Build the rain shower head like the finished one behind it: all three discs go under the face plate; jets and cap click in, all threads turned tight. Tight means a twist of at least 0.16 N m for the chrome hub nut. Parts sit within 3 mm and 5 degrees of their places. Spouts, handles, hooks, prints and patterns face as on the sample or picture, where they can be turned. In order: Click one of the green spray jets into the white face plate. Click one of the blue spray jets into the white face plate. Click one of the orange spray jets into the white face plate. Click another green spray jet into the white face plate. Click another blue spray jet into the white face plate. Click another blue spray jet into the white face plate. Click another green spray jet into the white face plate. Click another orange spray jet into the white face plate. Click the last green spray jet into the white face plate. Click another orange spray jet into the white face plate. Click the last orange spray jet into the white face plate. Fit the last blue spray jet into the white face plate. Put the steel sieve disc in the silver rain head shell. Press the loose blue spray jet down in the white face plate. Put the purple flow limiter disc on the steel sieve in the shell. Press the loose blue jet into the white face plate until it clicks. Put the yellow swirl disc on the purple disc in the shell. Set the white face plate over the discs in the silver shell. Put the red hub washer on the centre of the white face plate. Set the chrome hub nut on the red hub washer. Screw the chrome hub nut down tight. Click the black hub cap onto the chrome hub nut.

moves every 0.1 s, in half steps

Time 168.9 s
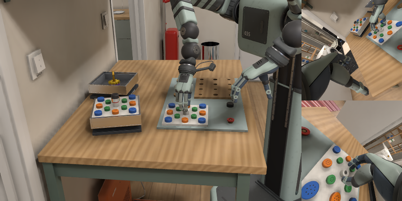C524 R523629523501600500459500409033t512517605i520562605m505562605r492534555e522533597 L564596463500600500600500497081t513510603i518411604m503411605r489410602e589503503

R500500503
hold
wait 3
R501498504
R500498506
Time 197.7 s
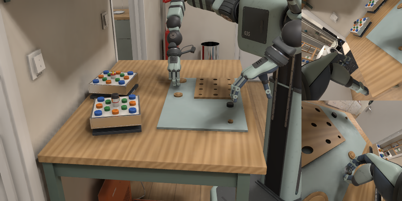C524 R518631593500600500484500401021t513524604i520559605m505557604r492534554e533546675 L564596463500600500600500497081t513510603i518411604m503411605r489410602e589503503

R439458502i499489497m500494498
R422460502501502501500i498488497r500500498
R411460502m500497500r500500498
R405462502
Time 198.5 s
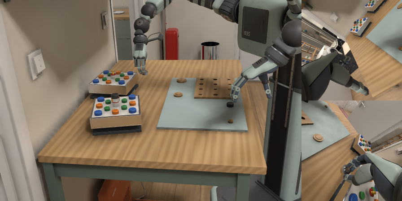C524 R479616594500600500483500402019t512525604i520559606m505553604r492534549e526537663 L564596463500600500600500497081t513510603i518411604m503411605r489410602e589503503

R404472503500502500500
R407474503
R417476502500502503500t503515495r500501499
R428482502500502503500
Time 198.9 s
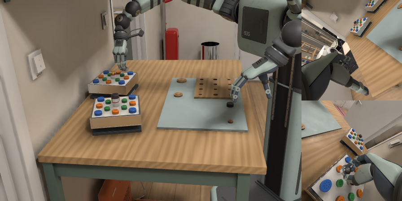C524 R459610594500600500482500402019t512525604i520559606m505553604r492535548e520537650 L564596463500600500600500497081t513510603i518411604m503411605r489410602e589503503

R445490502
R458496503500502500500
R476502501
R494508500
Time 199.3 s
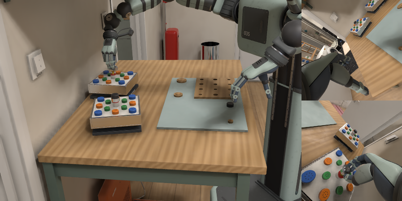C524 R449610594501600500481500402019t512525604i520559606m505554604r492536547e516541642 L564596463500600500600500497081t513510603i518411604m503411605r489410602e589503503

R503508500
R504504501
hold
hold
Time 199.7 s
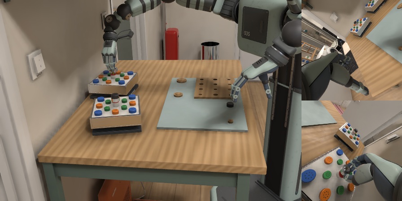C524 R449611594500600500481500402019t512525604i520559606m505553604r492536547e516541642 L564596463500600500600500497081t513510603i518411604m503411605r489410602e589503503

hold
R499498501497500494500t504514496i498486496
R493500504494500486500
R490500504493500482500
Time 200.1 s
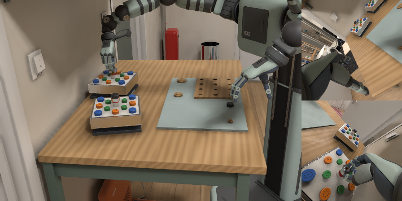C524 R448611595505600498481499402019t513525604i520559606m505553604r492536547e515544640 L564596463500600500600500497081t513510603i518411604m503411605r489410602e589503503

R493500504494500483500
R497500503497500489500
hold
hold
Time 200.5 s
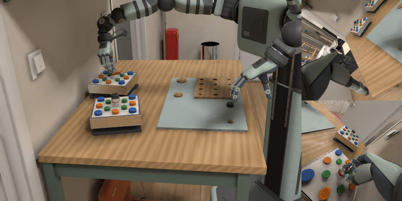C524 R447612595514599495481498402019t513525604i520559606m505553604r492536547e513550635 L564596463500600500600500497081t513510603i518411604m503411605r489410602e589503503

hold
hold
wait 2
R504500501
R504502501t502514495m501500500
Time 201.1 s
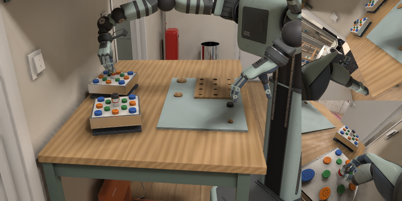C524 R447612595514599495481498402019t513525604i520559606m505553604r492536547e513550635 L564596463500600500600500497081t513510603i518411604m503411605r489410602e589503503

R504504501
R504504499
R504504499
hold
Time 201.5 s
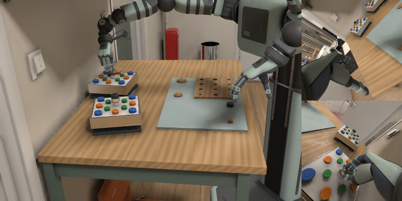C524 R447613595514599495481498402019t512525604i520559606m506554604r492536547e513550635 L564596463500600500600500497081t513510603i518411604m503411605r489410602e589503503

hold
R503498500
hold
Rt502511497i499490497m499499500
Rt501504499i500497499m499500500
Rt500499500i500501500m500501500
hold
Rt500499500i499501500m501501500
Rm500502500
Rt500497500i500503500m500504500
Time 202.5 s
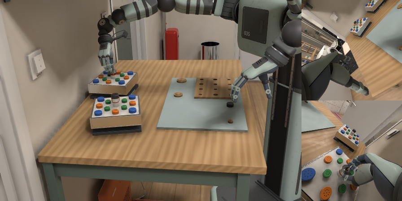C524 R447613595514599495481498402023t512522604i520561606m506555604r492536547e513550635 L564596463500600500600500497081t513510603i518411604m503411605r489410602e589503503

Rt500494500i500504500m500506500r500499502
Ri500503500m500505501r500499504
Ri500500499m500504501r500498505
Ri500499500r500499505
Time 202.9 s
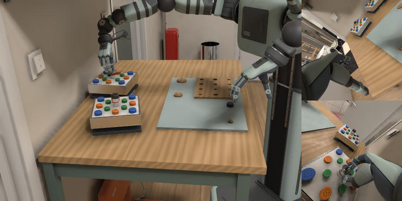C524 R447613595514599495481498402033t512517604i520564606m506561605r492535550e513550635 L564596463500600500600500497081t513510603i518411604m503411605r489410602e589503503

Rr500499504
R506498500500500503500r500500503
R507498499503500508500
R513500499506500514500
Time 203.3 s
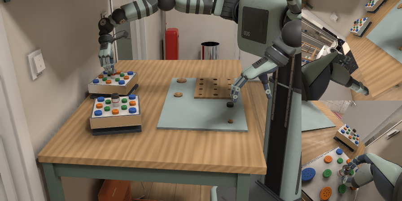C524 R447613595511599496481498402034t512516604i520563606m506562605r492534555e513549636 L564596463500600500600500497081t513510603i518411604m503411605r489410602e589503503

R516500499506500517500
R516498499506500517500
R511498497503500511500
R506498497501500504500
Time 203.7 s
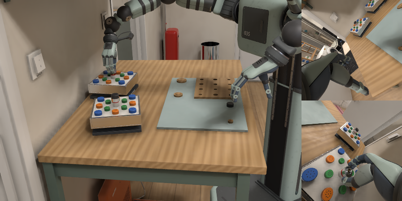C524 R449614595500600500481500402034t512516604i520563606m506562605r492534555e516543642 L564596463500600500600500497081t513510603i518411604m503411605r489410602e589503503

hold
hold
Rt501501500i500497499m500498500
Rt501504500i500494499m500495500
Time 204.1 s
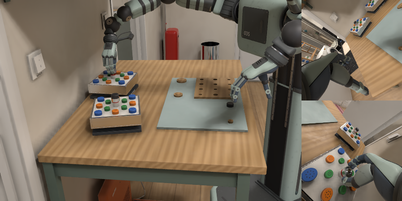C524 R449614595500600500481500402033t512516604i520562605m506562605r492534555e516543642 L564596463500600500600500497081t513510603i518411604m503411605r489410602e589503503

R503500500i500495500
Rt500504500i500496500m500495500
Rt500503500i500497500
Rt500502500i500499500m500499500
Rt500506499i500498500m499498499r500500498
Rt501511498i499496499m499496498
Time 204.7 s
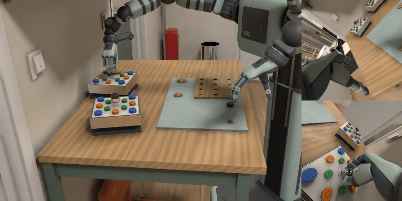C524 R449614595500600500481500402025t513520604i520557605m505557605r492534555e516543642 L564596463500600500600500497081t513510603i518411604m503411605r489410602e589503503

Rt501511497m500495498r500500497
Rt501513497i499494498m500494498
R503498500500504500500i500493498r500500498
R503498500500516500500m500494498r500500498
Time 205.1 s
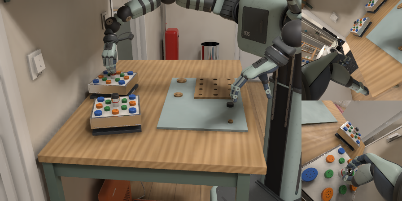C524 R449614595500600500480500402022t512521604i520556605m505556605r492534552e516543642 L564596463500600500600500497081t513510603i518411604m503411605r489410602e589503503

R503498500500534500500t501513497m500494498r500500498
R503500500501564501500t502513497r500500498
R503498500501592501500r500500498e516492541
R503498500500604500500t503515496m500494498r500501498
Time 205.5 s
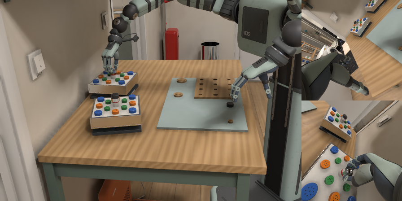C524 R449614595500600500439500421022t511521604i521556605m505556605r492534549e519540650 L564596463500600500600500497081t513510603i518411604m503411605r489410602e589503503

R503500500500608500500t503516496i498492499m500492498
R503498500501606501500i498492498r500501499
R503498500501608501500t503516496
R501500499501606501500t503515496r500501499
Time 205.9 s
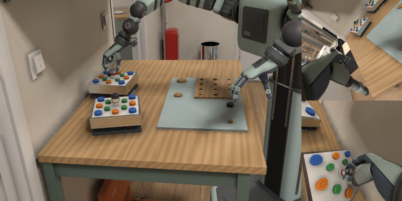C524 R449614595501600500401501489022t512522604i520556605m506556605r492535548e517537643 L564596463500600500600500497081t513510603i518411604m503411605r489410602e589503503

R501498499501606501500
R503500500501608501500t503514496i499493498m499494497
R501500501500604500500t503513497m499494498e500526344
R503498500500580500500i499494499m500495498e512524366
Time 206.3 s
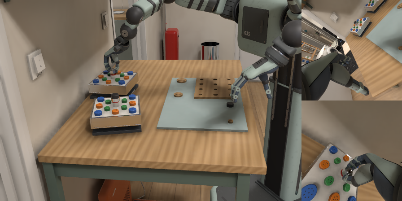C524 R449614595501600500422501563022t513521604i520556605m505555605r492536547e515539615 L564596463500600500600500497081t513510603i518411604m503411605r489410602e589503503

R503498500501550501500t503516496i499493498m500494498
R501498501500524500500
R501498501t503515496
Rt503514496
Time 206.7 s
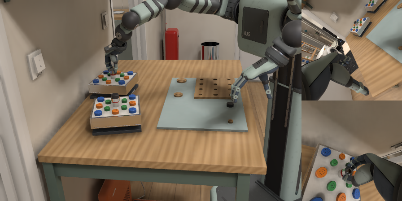C524 R449614595500600500439500579022t512521604i520556605m505556605r492536547e517543604 L564596463500600500600500497081t513510603i518411604m503411605r489410602e589503503

hold
Rt502510498i499495499m500496499
R503498497499504501500t501504500i500498500m500498500e504502482
R503496494499502501500t500499500i500501500m500501500e506498480
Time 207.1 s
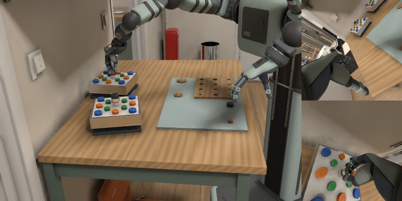C524 R449614594500600500440500580023t512521605i520557606m505557606r492536547e517543603 L564596463500600500600500497081t513510603i518411604m503411605r489410602e589503503

R503496497500478500500e500474514
R503498500500452500500m500500499
R504500501500438500500t501499500i500501500m500500499
R506500500499426499500t500497500i500503500m500502500
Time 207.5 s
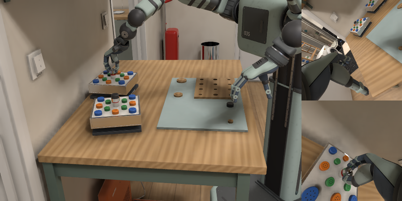C524 R449614594500600501415500553027t512520604i520559605m505559605r492536547e517534613 L564596463500600500600500497081t513510603i518411604m503411605r489410602e589503503

R504498501499410499500i500503500m500502500
R503498503499400499500
R504500504499400499500r500500501
R501500504497400500500r500499502
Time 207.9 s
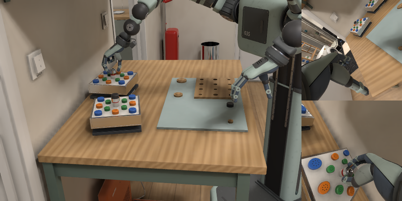C524 R450614594501600500402501483032t512517604i520561605m505561606r492536548e519528635 L564596463500600500600500497081t513510603i518411604m503411605r489410602e589503503

R500500503497398500500
R500498503500396500500r500499502
R501498501500396500500t501501500i499499500m501499500r500499507
R500498500499396501500t501504500i499495500m501495500
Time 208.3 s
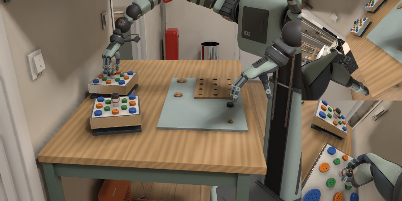C524 R450614595501600500435501424031t512517604i520561605m505561606r492534551e520532644 L564596463500600500600500497081t513510603i518411604m503411605r489410602e589503503

R500498500499400501500t500505500m500495500
R501498501500440500500t500505500i500496500
R503498500500496500500t500505499i500498499m500498499
R506498500500550500500t501511497i500494498m500496498r500500498
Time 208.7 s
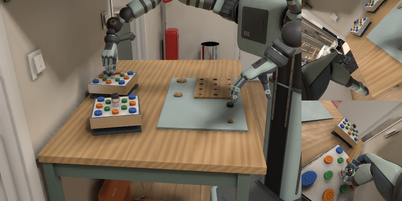C524 R449614595500600500467500406024t512520605i520557605m505556605r492534556e517538641 L564596463500600500600500497081t513510603i518411604m503411605r489410602e589503503

R507498499500586500500t501512497m500495498e518470527
R507498499500604500500t502511497i499495499r500500497
R506498497500608500500t504513497i499494499m500494498
R506498497500606500500t504514496i499493498m500493497r500500498
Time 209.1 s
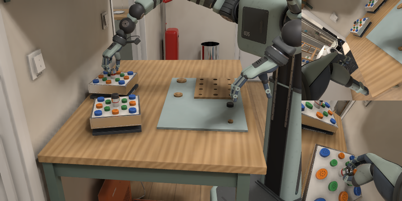C524 R449614595501600500411500455023t511522604i520557605m505557605r492534552e520531644 L564596463500600500600500497081t513510603i518411604m503411605r489410602e589503503

R504496496501608501500t504515496i499492498m500492497r500500498
R504496496501606501500r500500498
R503496494501608501500t504514496r500500498
R501496496501608501500r500500498
